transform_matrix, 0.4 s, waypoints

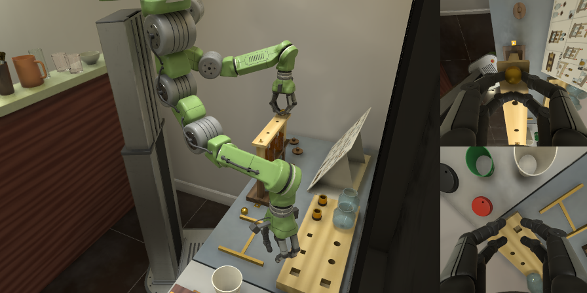R 369 -502 153, 0 0 -100, -48 88 0, 24, tips 19 -20 146, 18 20 147, -18 20 146, -18 -20 147. L 449 152 273, -4 -6 -100, 87 -50 0, 21, tips 19 17 146, 18 -20 146, -18 -5 141, -18 5 141. Base. Camera 277 -1140 878, -7 86 -51, 100 5 -6
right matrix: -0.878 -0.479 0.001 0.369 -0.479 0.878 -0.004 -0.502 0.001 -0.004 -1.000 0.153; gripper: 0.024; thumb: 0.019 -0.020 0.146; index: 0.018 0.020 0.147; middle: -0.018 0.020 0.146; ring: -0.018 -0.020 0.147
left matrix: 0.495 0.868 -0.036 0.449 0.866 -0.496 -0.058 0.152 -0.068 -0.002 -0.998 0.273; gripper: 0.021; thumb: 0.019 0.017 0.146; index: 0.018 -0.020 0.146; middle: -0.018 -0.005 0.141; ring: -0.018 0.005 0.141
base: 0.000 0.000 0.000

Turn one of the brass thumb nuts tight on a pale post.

right matrix: -0.878 -0.479 0.002 0.370 -0.479 0.878 -0.004 -0.502 0.001 -0.004 -1.000 0.153
left matrix: 0.582 0.812 -0.043 0.448 0.810 -0.584 -0.053 0.153 -0.068 -0.004 -0.998 0.274; gripper: 0.007; thumb: 0.019 -0.016 0.127; index: 0.018 0.027 0.115; middle: -0.018 0.026 0.120; ring: -0.018 -0.026 0.119
